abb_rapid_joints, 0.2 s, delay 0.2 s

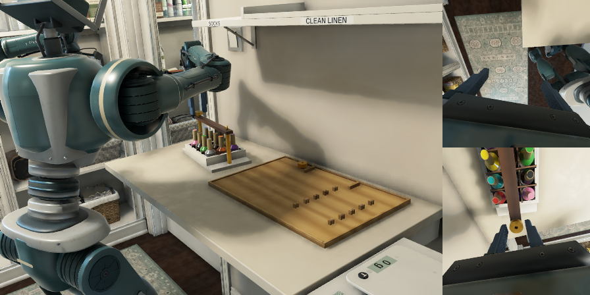R joints 90 3 -80 54 -96 98 167, 562 -4 145, 0 0 -100, -90 43 0, 37. L joints 147 73 -120 133 -62 98 -162, 290 282 231, 0 0 -100, -64 -77 0, 110. Torso joints 400. Base. Camera -594 -876 483, 78 53 -32, 54 -84 -8
T_ROB_R: MoveAbsJ [90.2,2.7,-79.5,54.5,-96.0,98.5,166.9], vmax, fine, tool0;
T_ROB_R: g_MoveTo 36.9;
T_ROB_L: MoveAbsJ [146.8,73.5,-120.3,133.1,-62.5,98.2,-162.0], vmax, fine, tool0;
T_ROB_L: g_MoveTo 110.0;
Set_torso [400.1];
Set_base [0.0,0.0,0.0];

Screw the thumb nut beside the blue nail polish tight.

T_ROB_R: MoveAbsJ [90.4,2.8,-80.0,54.5,-95.5,98.2,148.6], vmax, fine, tool0;
Set_base [-0.1,0.0,0.0];
